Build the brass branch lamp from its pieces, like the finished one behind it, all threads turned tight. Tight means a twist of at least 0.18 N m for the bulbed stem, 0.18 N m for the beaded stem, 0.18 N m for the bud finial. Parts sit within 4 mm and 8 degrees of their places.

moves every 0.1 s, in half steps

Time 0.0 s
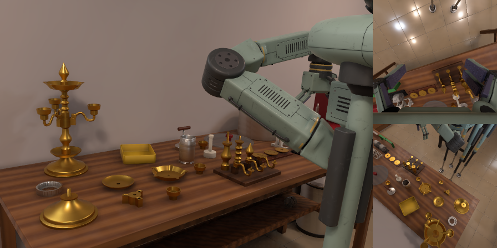C514 R601559509500600500405500469120e524523467

hold
R500494500
R500482500e500482500
R500468500e500466500
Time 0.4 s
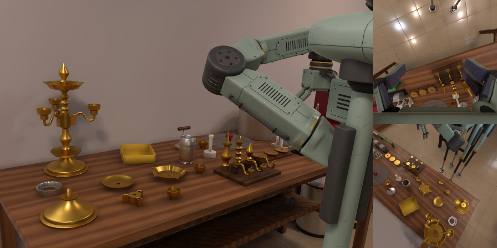C514 R601556509500600500405500469120e525522467

R500462500e498460500
R500472500e498470500
R500486500
hold
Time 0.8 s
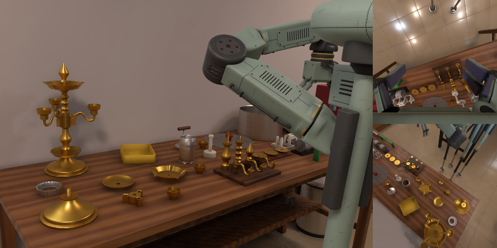C514 R601552509500600500405500469120e524515467

hold
hold
R500500500
B502499505
B505496515
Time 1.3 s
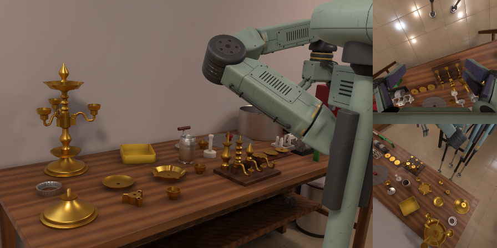C514 R599551509500600500405500468120e524515467

B509493527
B512490538
B515488548
B519486558
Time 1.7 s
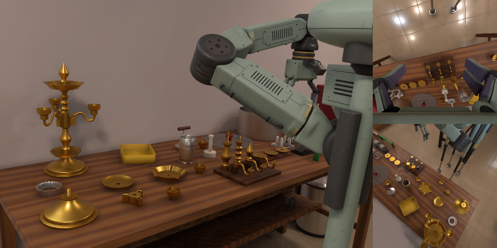C514 R585551513500600500410500456120e517515462

B522485565
B523484571
B523483572
B524483574
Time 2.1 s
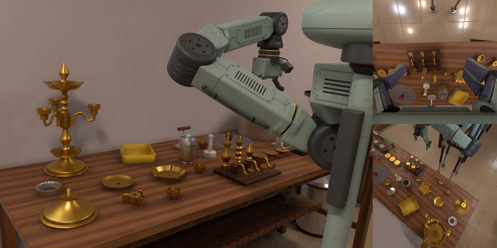C514 R560551515500600500422500438120e504516452

B525482575
B524483571
B522484568
B520486562
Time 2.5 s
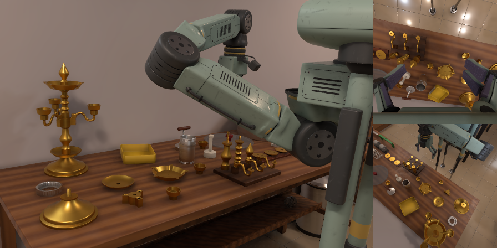C514 R534552513500600500437500423120e493516438

B517488552
B514489543
B510492533
B507494523
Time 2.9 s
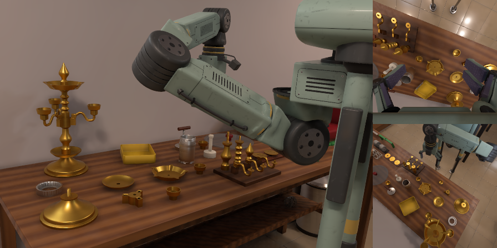C514 R520552509500600500447500415120e488516429

B503497510
hold
hold
hold
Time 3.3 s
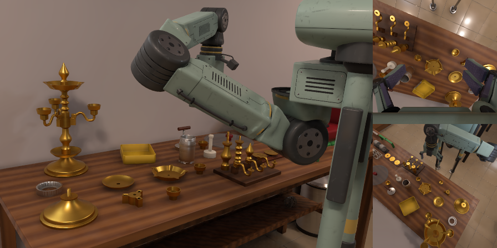C514 R520551508500600500447500415120e488515427

hold
R482516501500486500500
R464532500500470500500
R444550499500454500500
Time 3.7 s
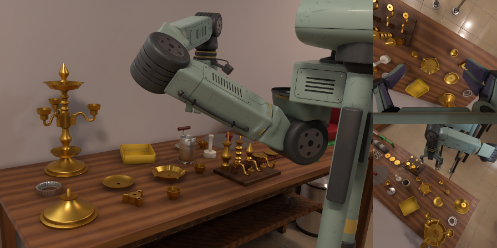C514 R514556508500600500461500408120e488516425

R434558499500446500500
R428562499500440500500
R428564499500440500500
R428562499500442502500e489534486
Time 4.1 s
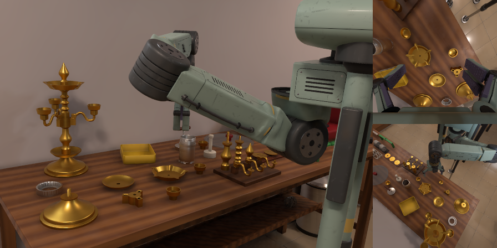C514 R499570508501600499504499400120e488519420

R426564499500440502500e486542491
R428564501502440502500e492530490
R430562501502442502500
R426562499500442502500
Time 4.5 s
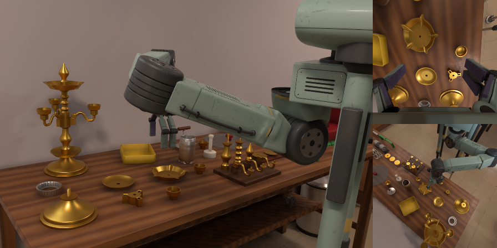C514 R483584508501600500548500412120e486526418

R422562500500442502500
R418560502500444502500
R416556502500448502500
R416552500500454502500
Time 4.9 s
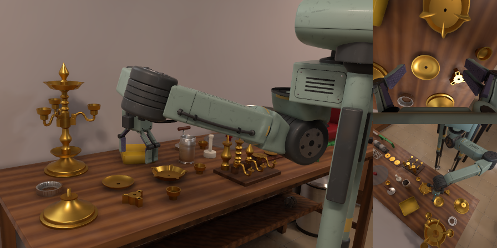C514 R465597508500600500579499439120e484531420

R422544500502462502500
R444528501502474502500
R466516502500486502500
R484506503500494502500
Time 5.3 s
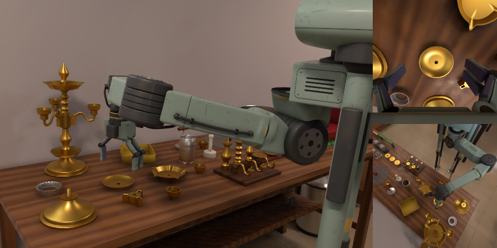C514 R454603508500600500588500453120e482535423

hold
hold
hold
hold
R499518488
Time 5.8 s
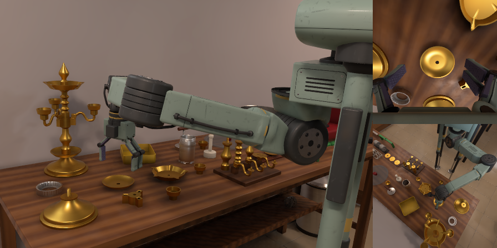C514 R454603509500600500589500454120e482535423

R501538478
R501550482
R500552490
R500544496
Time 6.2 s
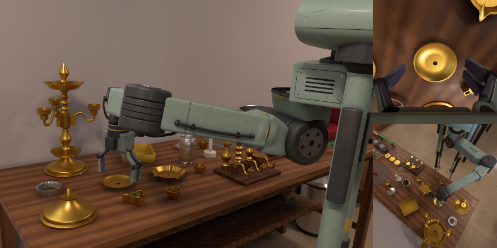C514 R454613505500600500589500454120e482539420

R500530500
R500516500
hold
hold
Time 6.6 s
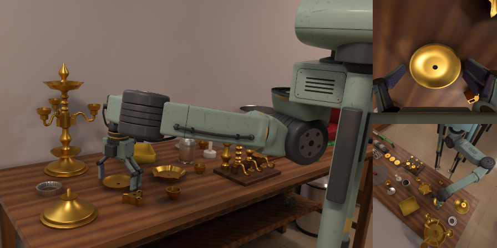C514 R454617505500600500589500454120e482542420

hold
hold
R500498500500500498460
hold
hold
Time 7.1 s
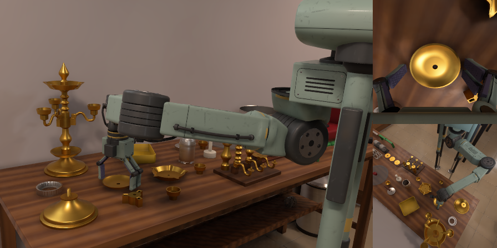C514 R454617505500600500589500454114e481542420

hold
hold
hold
R502502500
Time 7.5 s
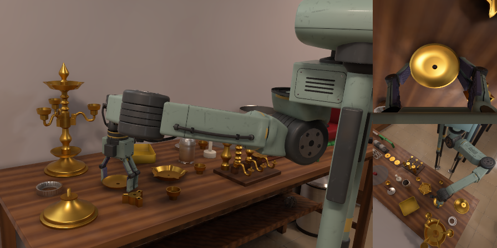C514 R454617505500600500589500454096e481542420

hold
hold
hold
R500490500
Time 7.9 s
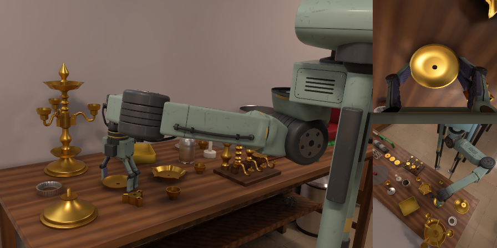C514 R454617505500600500589500454095e481542420

R500466498
R496444492500494502500
R491434480500486500500
R485442469500478500500
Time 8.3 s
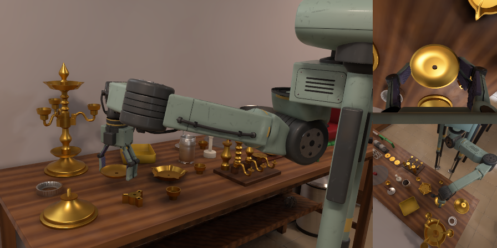C514 R453605502500600500592500460095e483536418

R478454457500470500500
R478468451500466500500
R478472447500464500500
R476472447500464500500
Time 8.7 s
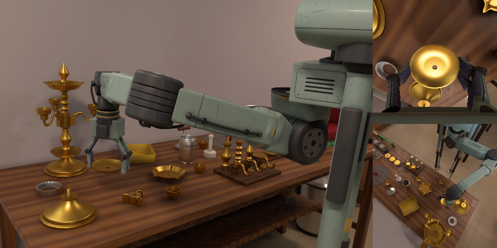C514 R448598491500600501599500485095e487532411

R476472447500464500500
R478474449498466500500
R478472449498466500500
R476474449500464500500
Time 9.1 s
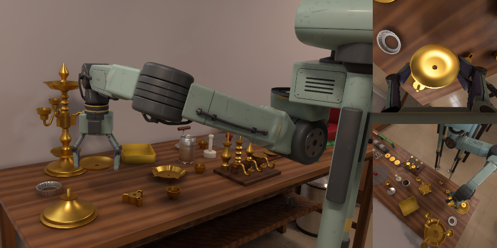C514 R442592480500600500599500512095e491528405

R473482445500464500500
R473492439500466500500
R471502433500466500500
R469514431500466500500
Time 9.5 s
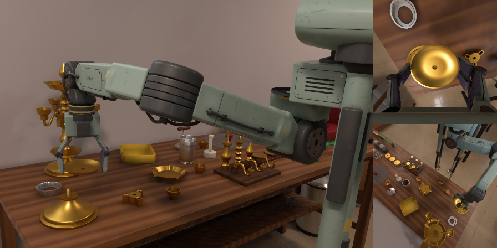C514 R436591466500600500593500537095e495526399

R469524433498468500500
R475524443498474500500
R482518461500484500500
R491510478500492500500
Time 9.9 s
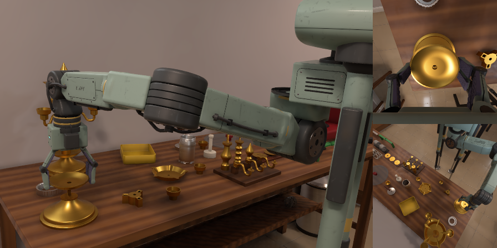C514 R431596455500600500585500552095e497529394

R496504492
hold
hold
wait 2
R502506502500498500500
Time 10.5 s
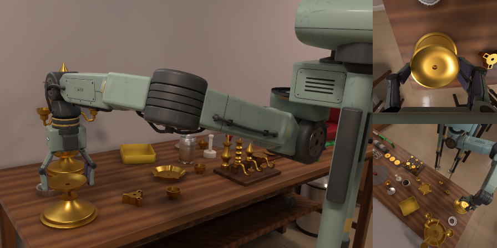C514 R431596455500600500585500553095e497529394

R504514504
R504516504
R502514502
R500508500
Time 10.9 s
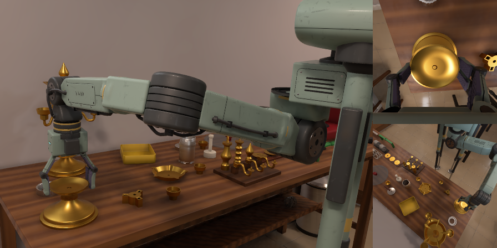C514 R432599456500600500584500554095e497530394

hold
hold
R500508500
R500516500
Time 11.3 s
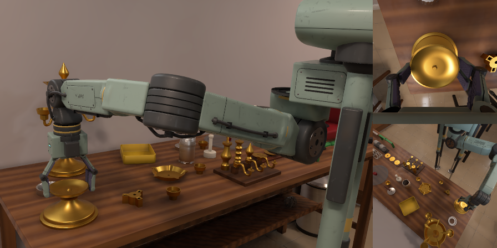C514 R432601456500600500584500554095e497531394

R500516500
R500512500500500502515
hold
hold
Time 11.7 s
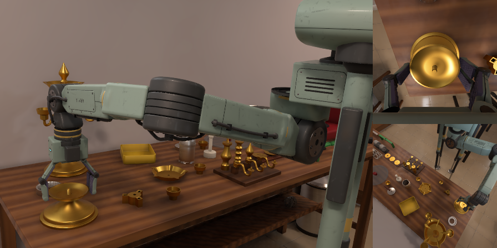C514 R432603456500600500584500554105e497532394

hold
hold
hold
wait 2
R500474500
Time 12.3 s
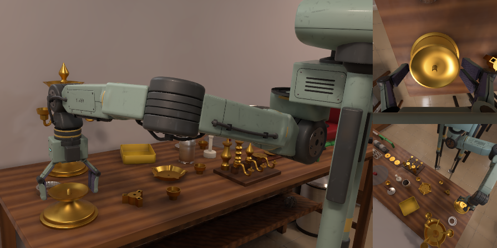C514 R432603456500600500584500554110e497532394

R502446502500500500460
R510432508500496500460
R523432517500492498460
R544444534500484498460e506488498
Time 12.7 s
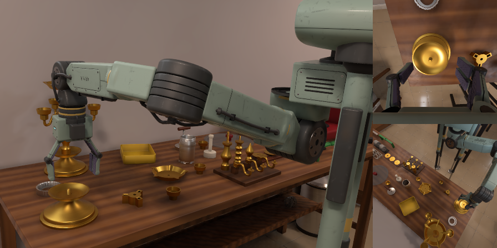C514 R435588458500600500582500557091e499525394

R562462549500476500460e504498496
R575474559500472500500e502500498
R581476564500470500500e498500504
R581478564500470498500e494494510
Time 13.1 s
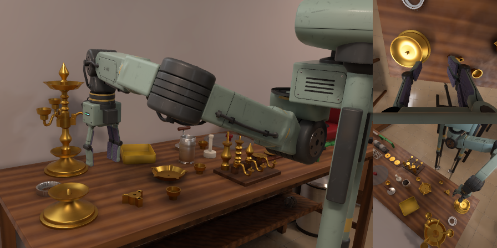C514 R452582471499600500568501573055e500525394

R583478566500468498500e487504515
R583476564500468498500e487496521
R585478566500468498500e489484527
R583476566500468498500e481492533
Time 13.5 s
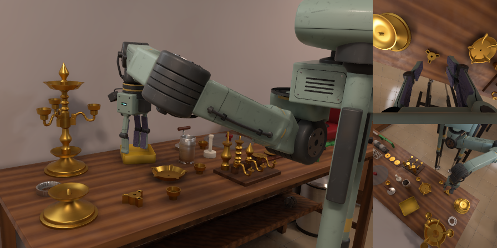C514 R470577485499600500548501587055e497523399

R581476564502470498500e480492537
R581478564502468498500e478492543
R581478564500468500500e476492549
R583478564500468500500e471500561
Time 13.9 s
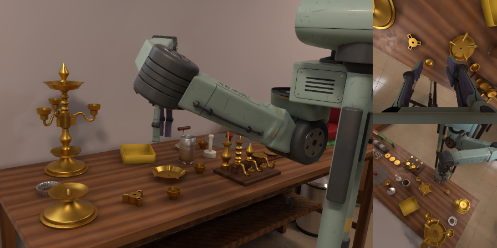C514 R488572500499600500527500596055e492521408

R583478564500470498500e473496565
R583478566500470498500e475492573
R583480566500468498500e480490579
R583486566502470500500e480498585
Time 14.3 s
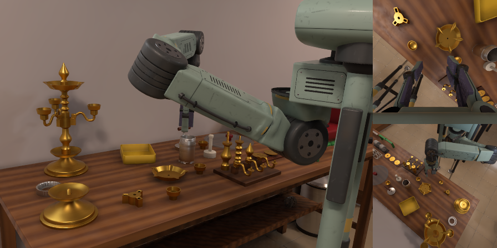C514 R506568514500600500503500600055e487519424

R581492564502472500500e484498589
R583500564500474498500e486502595
R585508566500476498500e491504601
R583518566500478500500e498500598
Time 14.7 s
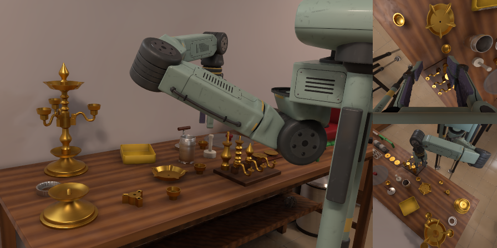C514 R525568528500600499485500599055e484519445

R581522562502480500500e503512600
R577522561502482500500e508512596
R567520555502484498500e516502581
R550514540502488498500
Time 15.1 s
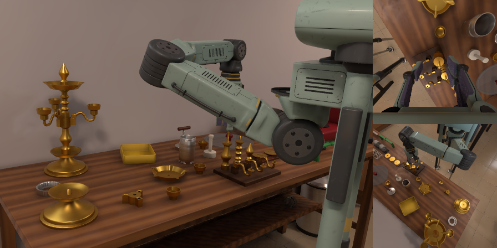C514 R540573540500600500472500596055e487520466

R531508523
R512504509502498500500
R504502504
R500500500500500500500
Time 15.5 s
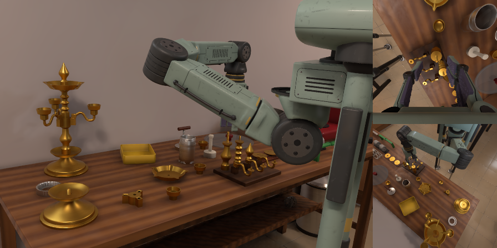C514 R543574543500600500470500595055e488519471

hold
hold
R496516504
R494534506
R496546504
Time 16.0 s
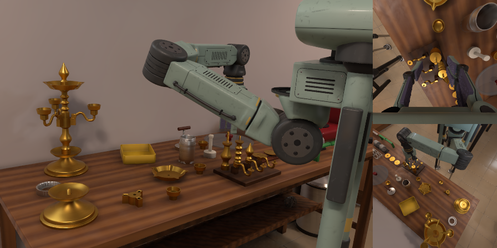C514 R543577543500600500470500596055e488520471

R498548502
R500548500
R500546500
R500536500
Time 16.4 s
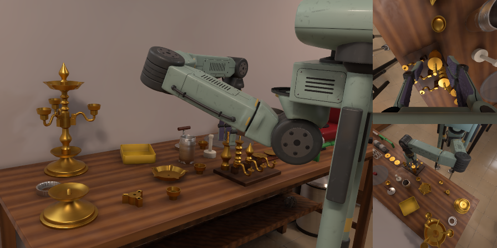C514 R542588543500600500470500596055e487524472

R500524500
R500512500
R500504500
hold
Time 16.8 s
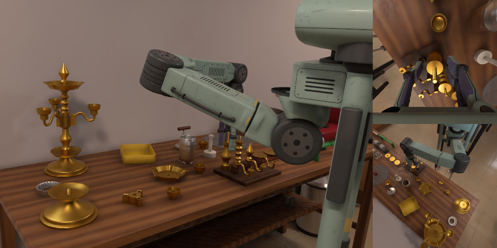C514 R542591543500600500470500596055e486525473

hold
hold
R500500500500500500464
hold
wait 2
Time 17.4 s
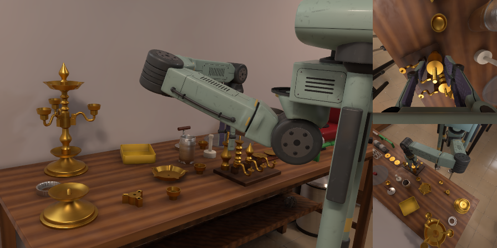C514 R542591543500600500470500596039e486525473

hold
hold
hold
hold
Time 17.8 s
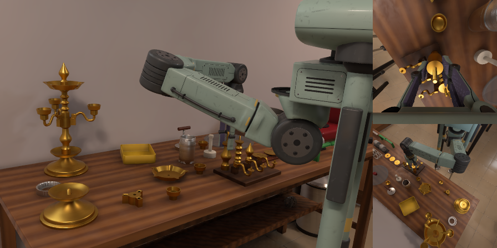C514 R542591543500600500470500596032e486525473

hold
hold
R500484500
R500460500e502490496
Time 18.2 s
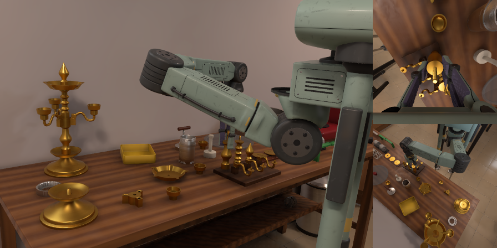C514 R542589543500600500470500596033e486525472

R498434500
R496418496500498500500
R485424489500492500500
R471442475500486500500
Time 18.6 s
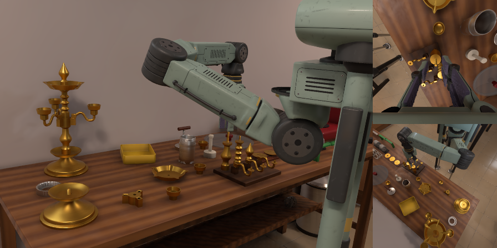C514 R540573542500600501467499594028e488519469

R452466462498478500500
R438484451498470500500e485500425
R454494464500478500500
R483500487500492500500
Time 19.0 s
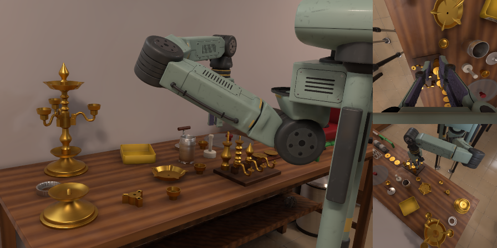C514 R530569534500600501452499588019e485518456

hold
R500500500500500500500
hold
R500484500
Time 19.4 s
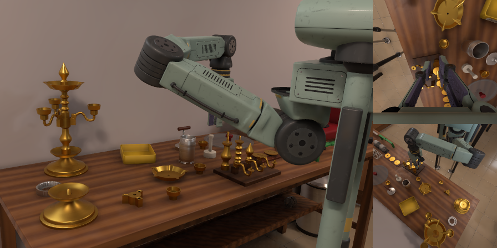C514 R530569534500600501452499588019e485518455

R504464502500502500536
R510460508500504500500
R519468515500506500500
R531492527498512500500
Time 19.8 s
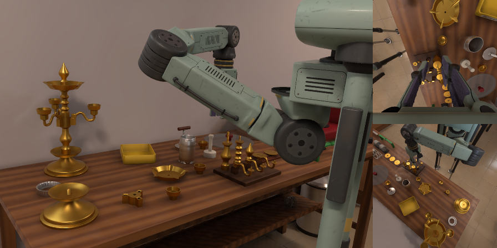C514 R533562536500600501455499589036e487514457

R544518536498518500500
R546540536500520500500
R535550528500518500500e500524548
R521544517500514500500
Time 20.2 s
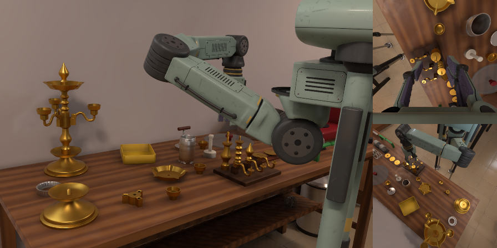C514 R542570543500600499468501595055e489516469

R510536508502508500500
R504520502502504500500
hold
hold
hold
